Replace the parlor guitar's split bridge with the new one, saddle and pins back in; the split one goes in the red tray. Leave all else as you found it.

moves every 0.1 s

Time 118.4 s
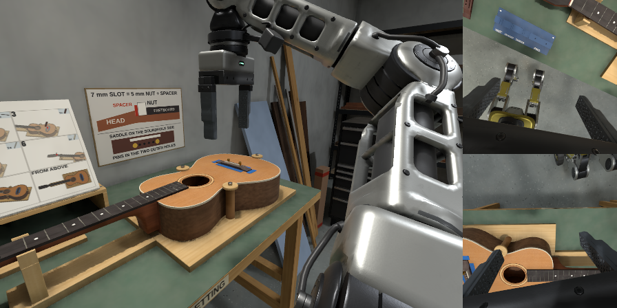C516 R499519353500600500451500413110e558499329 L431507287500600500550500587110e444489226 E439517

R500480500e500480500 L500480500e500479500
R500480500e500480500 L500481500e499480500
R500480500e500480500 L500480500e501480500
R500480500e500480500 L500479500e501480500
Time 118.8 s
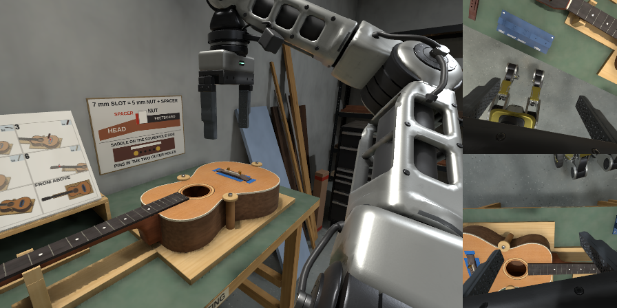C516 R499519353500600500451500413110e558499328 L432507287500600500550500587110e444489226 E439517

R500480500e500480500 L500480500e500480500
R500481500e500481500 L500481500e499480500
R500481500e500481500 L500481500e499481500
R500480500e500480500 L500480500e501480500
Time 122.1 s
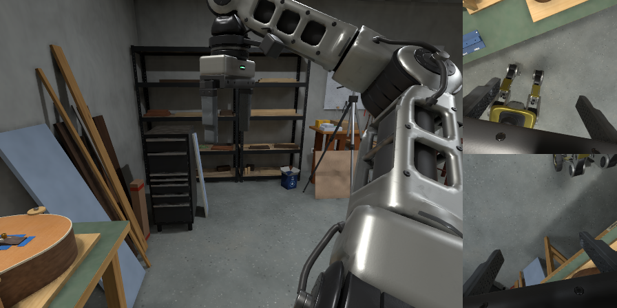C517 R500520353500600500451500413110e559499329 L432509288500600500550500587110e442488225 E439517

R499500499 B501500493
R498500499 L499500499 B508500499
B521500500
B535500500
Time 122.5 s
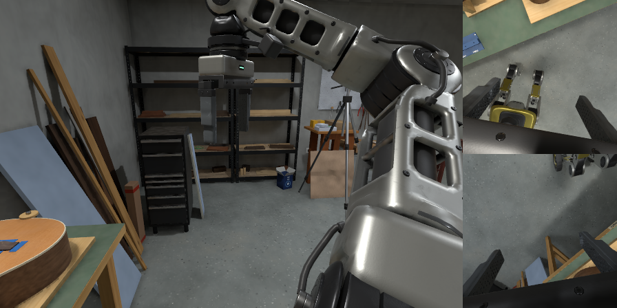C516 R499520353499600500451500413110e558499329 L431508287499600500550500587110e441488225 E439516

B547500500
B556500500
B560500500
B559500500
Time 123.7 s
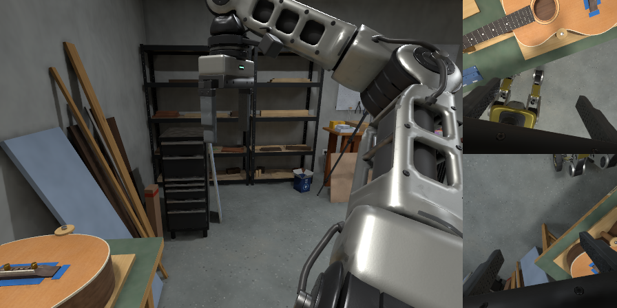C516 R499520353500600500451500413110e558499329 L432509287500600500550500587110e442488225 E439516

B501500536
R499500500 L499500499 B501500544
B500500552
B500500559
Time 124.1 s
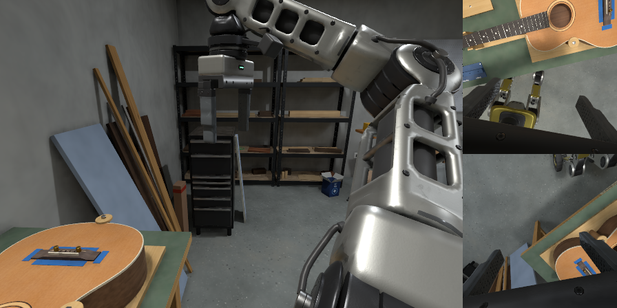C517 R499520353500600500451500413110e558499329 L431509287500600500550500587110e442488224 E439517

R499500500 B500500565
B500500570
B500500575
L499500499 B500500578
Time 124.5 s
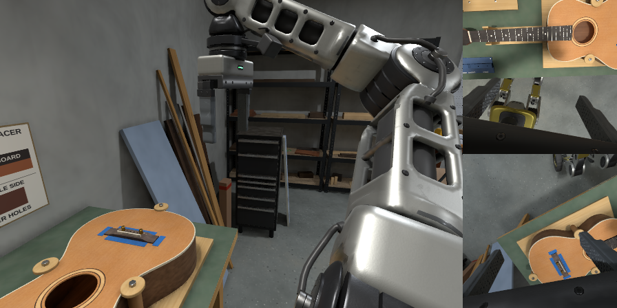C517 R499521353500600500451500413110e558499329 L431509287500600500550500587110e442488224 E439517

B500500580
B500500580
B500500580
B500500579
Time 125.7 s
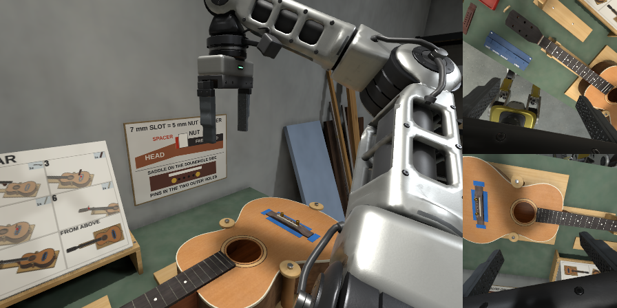C516 R499520353500600500451500413110e558498329 L431509287500600500550500587110e442488224 E439517

L501500501 B500500523
B500500513
R501500500 L501500501
R501500500
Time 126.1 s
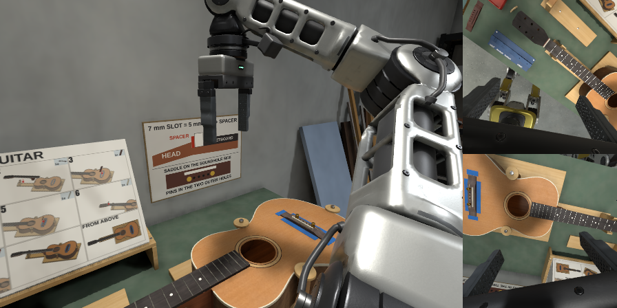C516 R499520353500600500451500413110e559499329 L432509287500600500550500587110e442488225 E439517

hold
hold
hold
E504503
E524519
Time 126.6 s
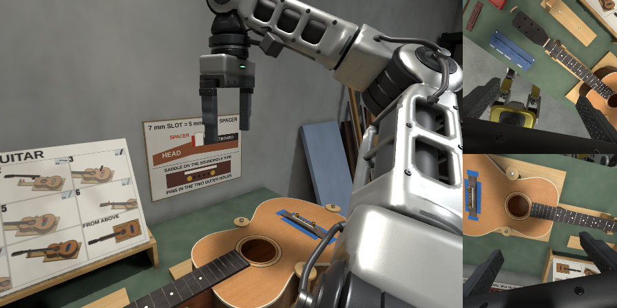C517 R501520353500600500450500413110e560499328 L432508288500600500550500586110e442488225 E440517

E554543
E584567
E599579
E594575
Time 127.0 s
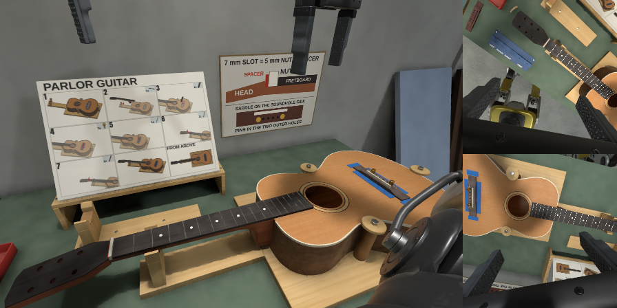C533 R543514347500600500424500435110e590493304 L456502309500600500576500564110e445482246 E460533

E568555
hold
hold
hold
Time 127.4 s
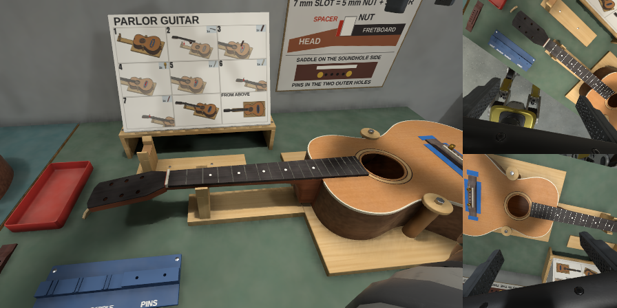C541 R563511339500600500413500450110e602490288 L471499316500600500587500550110e448479257 E470541

hold
hold
hold
R501500500501500500500 L498501499
R505501503508500498500e505500489 L489508493500498500500
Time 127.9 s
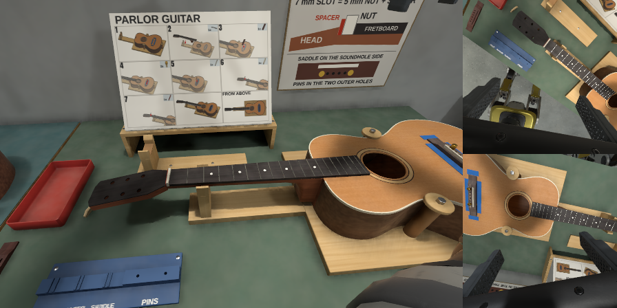C541 R564511339500600502413501450110e602490287 L471500316500600500587500550110e448478257 E470541

R509503506515500497500e509499478 L479516485500495500500
R512503507521500495500e512500469 L471521478500493500500
R516504509525500493500e514504466 L467525475500492499500
R520505513528499491500e518515470 L466527474500492499500
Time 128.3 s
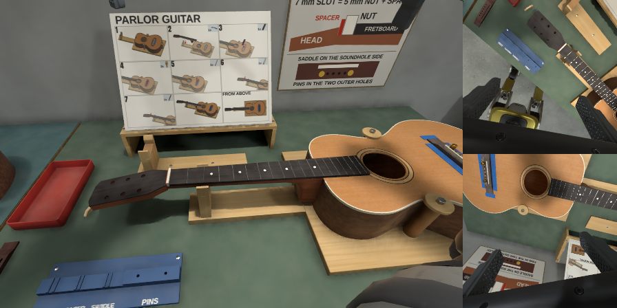C541 R570513343509593535415525454110e607490276 L458510307500600500581500559110e428474247 E470541

R521505516529498490500e521527476 L465528474500492500500
R522506519529497490500 L465527475499493500500
R522506520529496490500e519538482 L465527475499493500500
R520506521527496491500 L465527474499492500500
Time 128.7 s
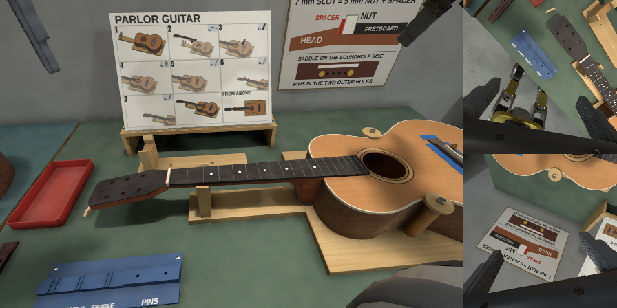C541 R579516351518568571423555468110e616504266 L442522296500600500573500568110e410476234 E470541

R519506522525495492500 L464527474500492500500e471509469
R520507522524494493500 L465527473500492500500
R519507522523494493500 L467527472500492500500
R519507522521494493500 L468527471499492500500
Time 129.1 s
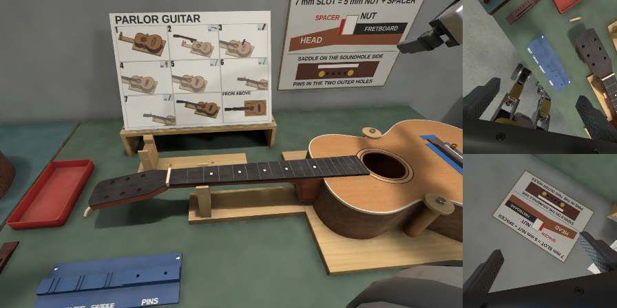C541 R587519361516536592432571484110e620515255 L427534284501600501565499576110e397482220 E470541

R518508522519493492500 L469527469499492501500e479517466
R518509520519492490500 L471526467499491501500e481518463
R518509518518492488500 L473525466500491500500e482522462
R517509516516493485500 L475526464500492500500e480533463
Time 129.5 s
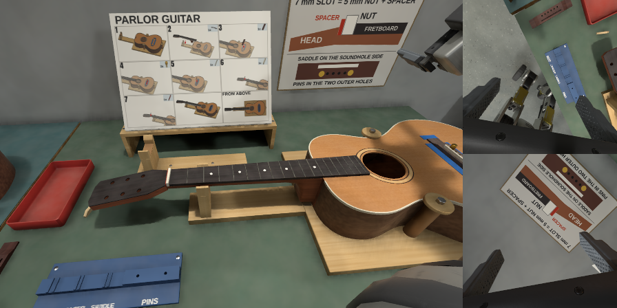C541 R594523369508508599446584498110e621526250 L415546269500600501554499584110e388491204 E470541

R516510515515493483500 L477526462499492500500e481539461
R515511512513492481500 L478525461499492500500
R515512509511491479500 L480524460500492500500
R514513506509491477500 L482523460500492501500
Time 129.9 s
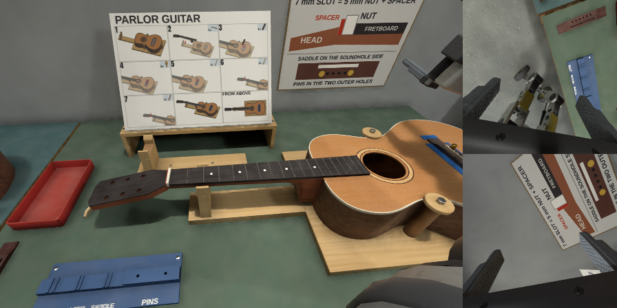C541 R600527374494488599472596510110e620541250 L406557252501600501543499590110e382509186 E470541

R513514503507492475500 L484521462499492501500
R513516500504492473500 L487517468499493500500
R512516498501491472500 L490514475499495500500
R512517495498491472500 L494508485
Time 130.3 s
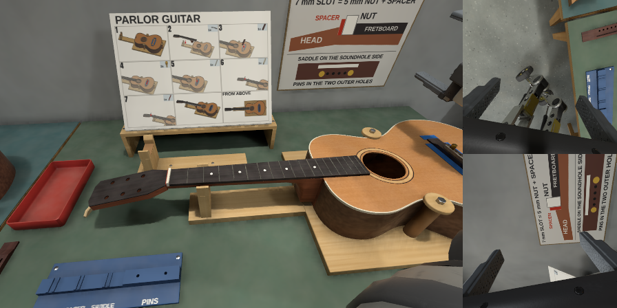C541 R606534374476490597511598513110e619548249 L401564239501600501535499594110e383528172 E470541

R512518492496491472500 L497503495
R513519490493490472500
R512519487490490473500
R511520485488489474500 L500500500500499500500
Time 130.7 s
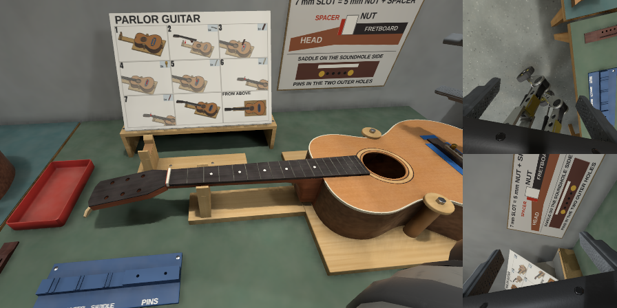C541 R611542369463514592549587507110e620539248 L400564239500600500535500594110e384530171 E470541

R512520483487489474500
R512521482485489475500
R512522481483489476500
R512522480481488477500
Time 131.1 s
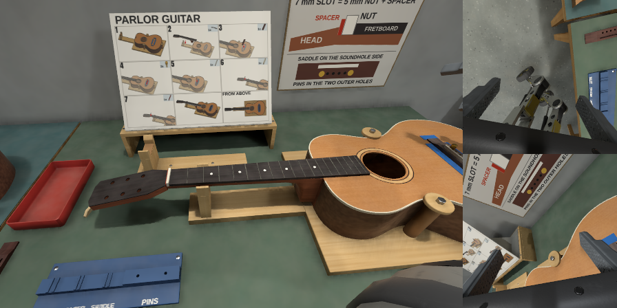C541 R617552361460549577577563500110e620526248 L400564239500600500534500594110e384530171 E470541

R512521480480488478500
R511521480479488479500
R511520481478488480500
R510519483478489481500e496479522
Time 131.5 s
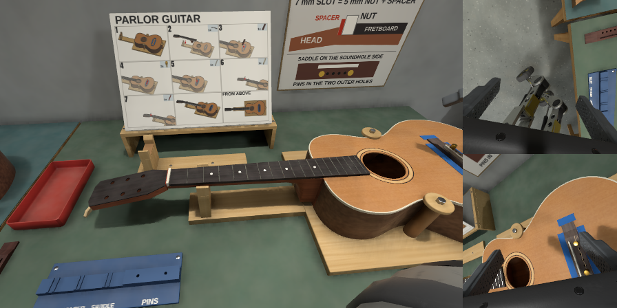C541 R622561352469582549593536500110e619513255 L400564239500600500534500594110e384530171 E470541

R509518485479491482500
R508515487480492484500
R508513489481492485500
R506512491482493486500
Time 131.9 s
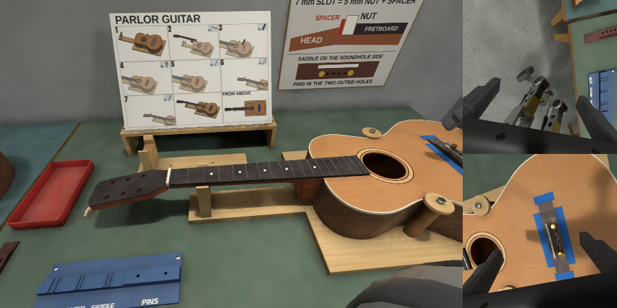C541 R625567347486597519599513505110e617506265 L400564239500600500534500594110e384530171 E470541

R505510493483495487500
R504508495486496489500
R503507497491497493500
R502505498495499497500
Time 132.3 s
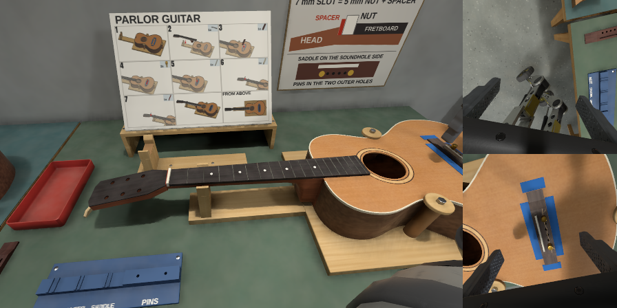C541 R627571345499600500600501509110e615503274 L400564239500600500534500594110e384530171 E470541

R501503499
R500502500
hold
hold
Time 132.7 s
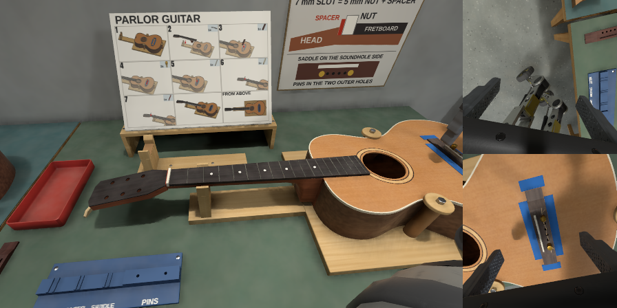C541 R627572345500600500600500509110e614503275 L400564239500600500534500594110e384530171 E470541

R500508500500500500460
R500516501500500499460
R499520501500500500460
R499519501501500500460
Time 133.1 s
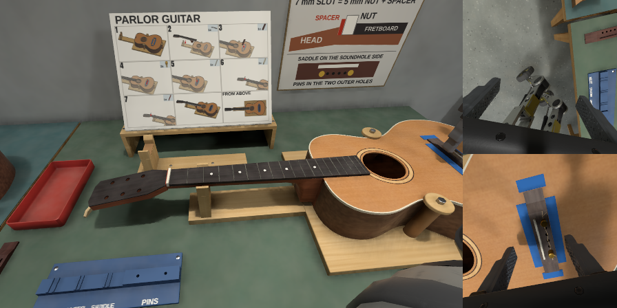C541 R626578345500600500600500509056e615505276 L400564239500600500534500594110e384530171 E470541

R500516500501500500460
R500513500500499500476
R500508500
hold
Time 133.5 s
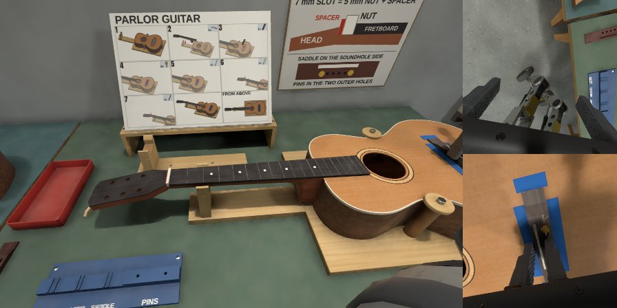C541 R627583345500600500600500510016e615506277 L400564239500600500534500594110e384530171 E470541

R500500500
R500500500500501500484
hold
R500498500
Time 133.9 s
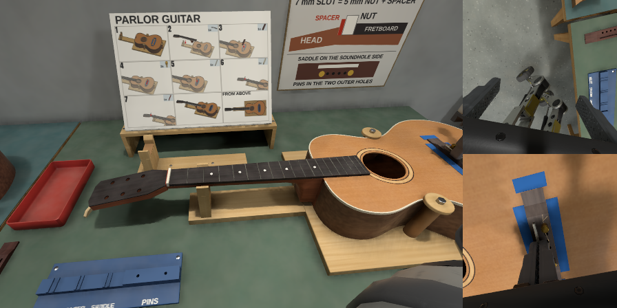C541 R627583345500600500600500509002e615506277 L400564239500600500534500594110e384530171 E470541

R500489500
R500481500
R500486500
R500495500
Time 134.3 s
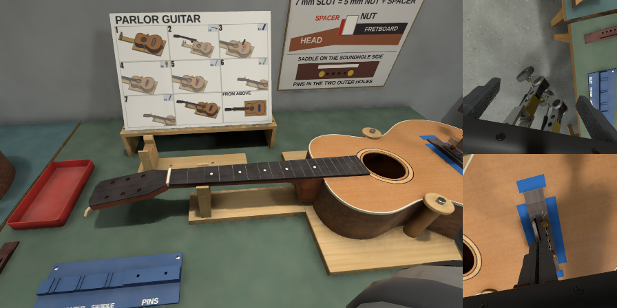C541 R626577345500600500600500509002e615505276 L400564239500600500534500594110e384530171 E470541

hold
hold
Re501502498
Re504509497
Re506514496
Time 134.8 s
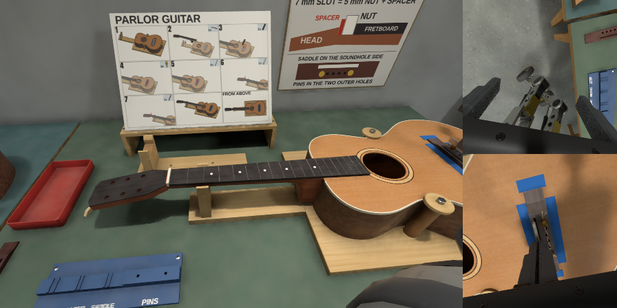C541 R627577345500600500600500509002e616506275 L400564239500600500534500594110e384530171 E470541

Re506516496
Re506517496
Re505516497
Re504515498
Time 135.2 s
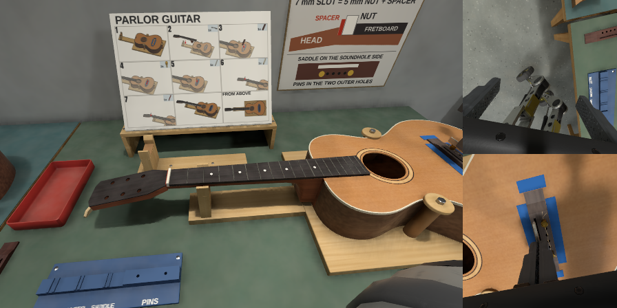C541 R627577345500600500600500509002e618513274 L400564239500600500534500594110e384530171 E470541

Re504516498 L500500500
R497491501
R492476503e500502501
R477472509e499504507
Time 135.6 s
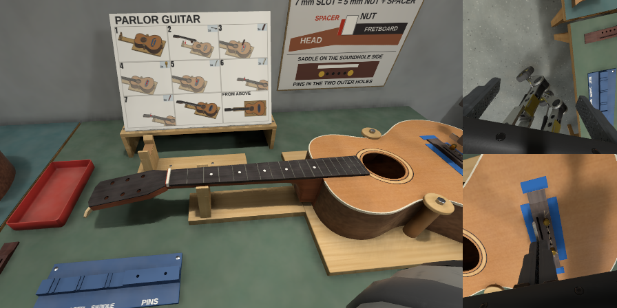C541 R625573345500600500600500509002e619517273 L400564239500600500534500594110e384530171 E470541

R456483517
R443494522
R440499522
R439500520
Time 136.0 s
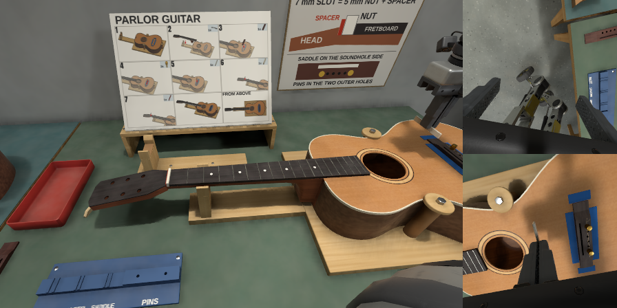C541 R603568354500600500600500509002e617520283 L400564239500600500534500594110e384530171 E470541

R437501516
R436501508
R436500500
R437500492
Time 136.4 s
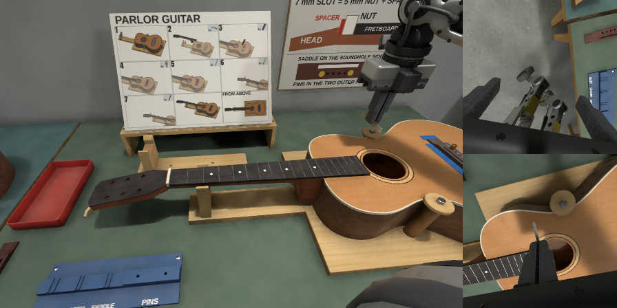C541 R575568358500600500600500509002e612528297 L400564239500600500534500594110e384530171 E470541

R438500484
R441500477
R443500471
R444501468
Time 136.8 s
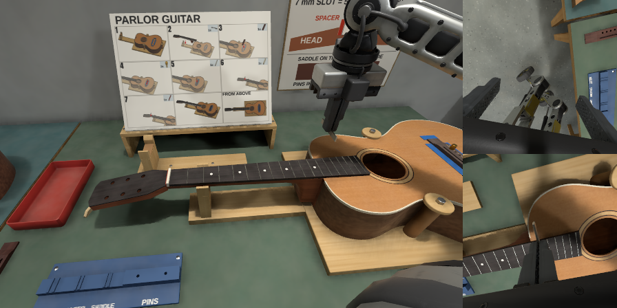C541 R549568348500600500600500509002e605534307 L400564239500600500534500594110e384530171 E470541

R444501467e474513527
R444500468e467510530
R444500468e462505531
R445501467e460494529
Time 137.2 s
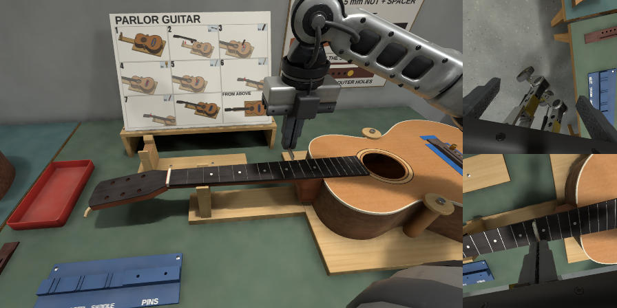C541 R525568334500600500600500509002e591538320 L400564239500600500534500594110e384530171 E470541

R445500467e458484527
R444500467e452480526
R444500468e446482522
R444500468e440487517
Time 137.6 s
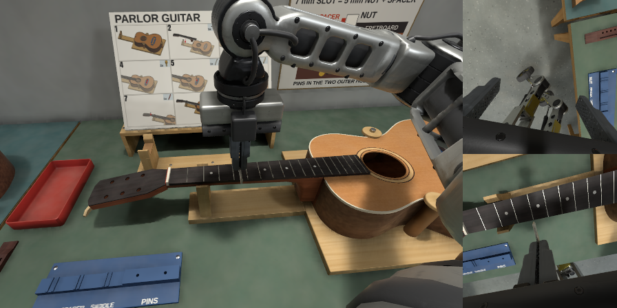C541 R501568320501600500600499509002e569531331 L400564239500600500534500594110e384529171 E470541

R444500468e439487512
R444501467e436484505
R444500468e436485499
R444502468
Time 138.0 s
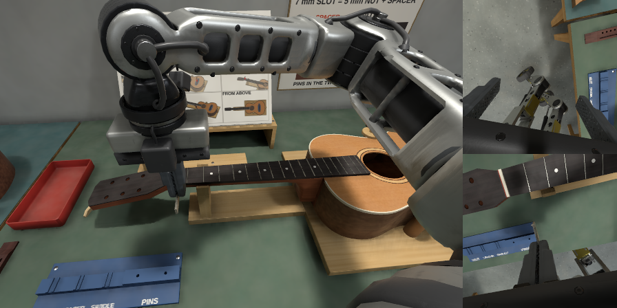C541 R476568306501600500600499509002e541524334 L400564239500600500534500594110e384529171 E470541

R444506469
R447517472
R452532477
R461544484
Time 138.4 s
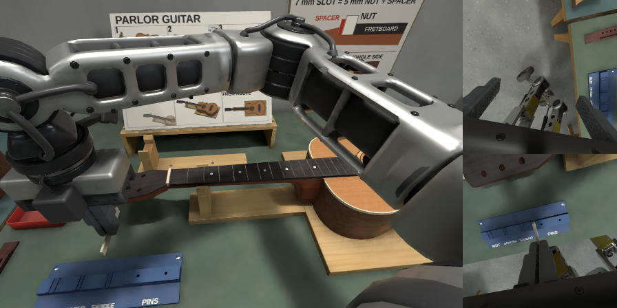C541 R454576294501600500600499509002e517527328 L400564239500600500534500594110e384530171 E470541

R470551490
R479551495
R488547498
R495537500
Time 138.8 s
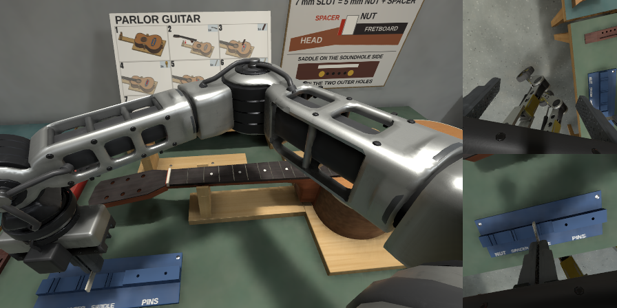C541 R444597290501600500600499509002e508537323 L400564239500600500534500594110e384530171 E470541

R499527501
R500516500
R500507500
hold
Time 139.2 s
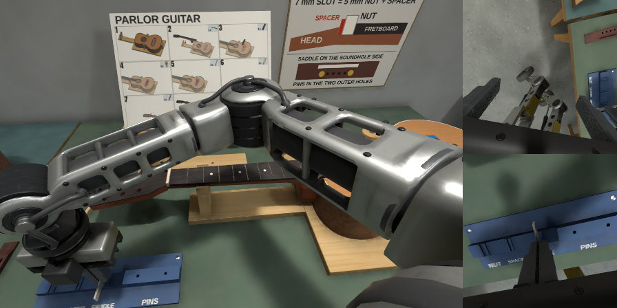C541 R444605290500600500600500509002e508542323 L400564239500600500534500594110e384530171 E470541

hold
hold
R500506501
R500511501
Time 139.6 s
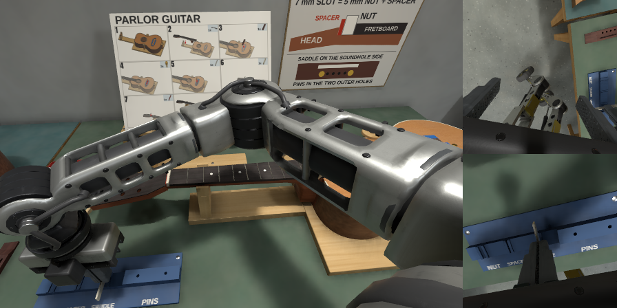C541 R444606291500600500600500509002e508542323 L400564239500600500534500594110e384530171 E470541

R499509501
R499503500
hold
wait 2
R500501499
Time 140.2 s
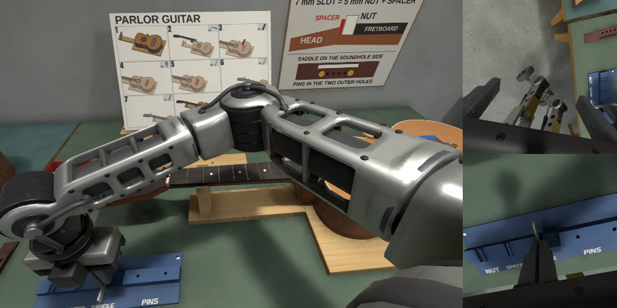C541 R444608291500600500600500509002e508543322 L400564239500600500534500594110e384530171 E470541

R500502499
R500503500
R500503500
R500502500
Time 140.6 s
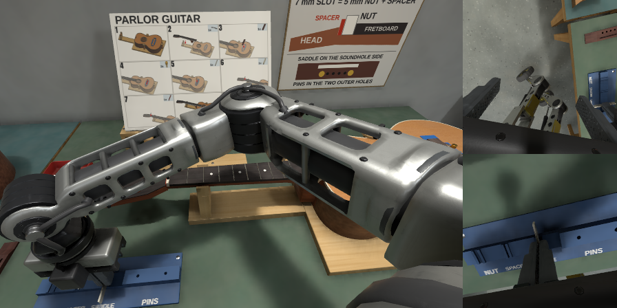C541 R444609290500600500600500509002e508544322 L400564239500600500534500594110e384530171 E470541

hold
hold
R500501500500499500515
R500501500500499500514
hold
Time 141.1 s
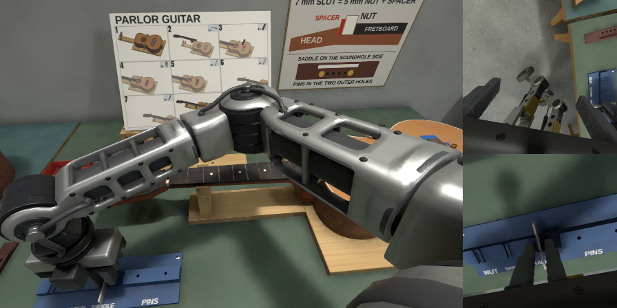C541 R444609290500600500600500510016e508544322 L400564239500600500534500594110e384530171 E470541

hold
R501490500
R501473500
R505456502500498500508
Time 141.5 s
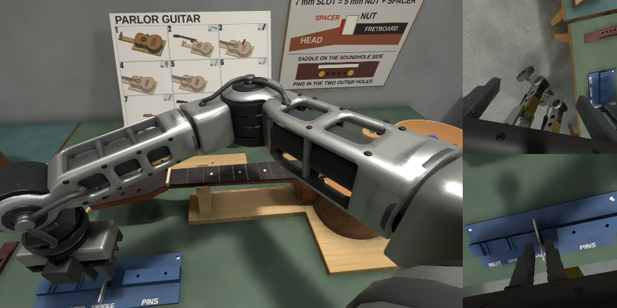C541 R444601290500600500600500510016e508541323 L400564239500600500534500594110e384530171 E470541

R512446503500493500500
R520443506500490500500
R526444508500487499500
R534451512500486499500
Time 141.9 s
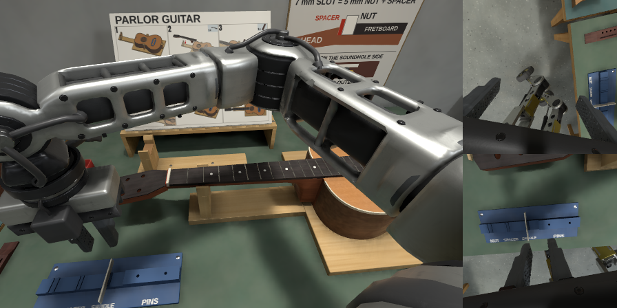C541 R453577293500600500597500526024e515529327 L400564239500600500534500594110e384530171 E470541

R544462517500485499500
R552476522500485499500
R556489525500485500500
R557497527500486500500
